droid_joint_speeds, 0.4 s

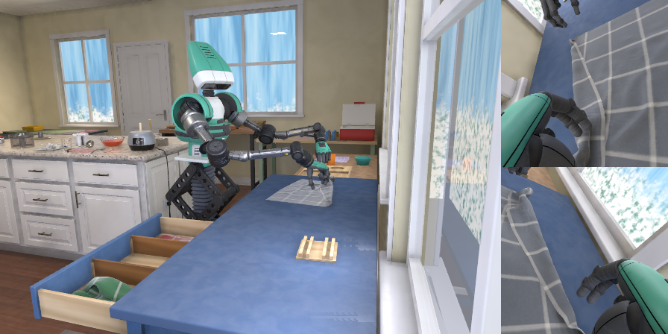R joints 51 34 -40 68 82 -57 -42, 624 -175 912, 10 18 -98, 63 75 20, 48, tips 15 15 124, 24 78 126, 6 78 125, -10 40 66, -21 39 59. L joints 50 31 -32 69 75 -80 -56, 576 191 915, 0 0 -100, -33 94 0, 48, tips 15 -15 125, 23 -78 125, 6 -78 125, -10 -40 66, -21 -39 59. Torso joints 306. Base. Camera 863 -1789 1329, -32 93 -20, 95 32 -3

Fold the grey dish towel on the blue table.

[-0.36, 0.44, 0.03, 0.87, 0.12, -0.25, -0.01, 0.50, 0.000, 0.000, 0.000, 0.000, 0.000, 0.000, 0.000, 0.000, 0.000, 0.000, 0.000, 0.000, 0.000, 0.000, 0.000, -0.20, 0.23, 0.09, 0.30, 0.28, -0.29, -0.40, 0.50, 0.000, 0.000, 0.000, 0.000, 0.000, 0.000, 0.000, 0.000, 0.000, 0.000, 0.000, 0.000, 0.000, 0.000, 0.000, 0.000, 0.000, 0.000, 0.000]
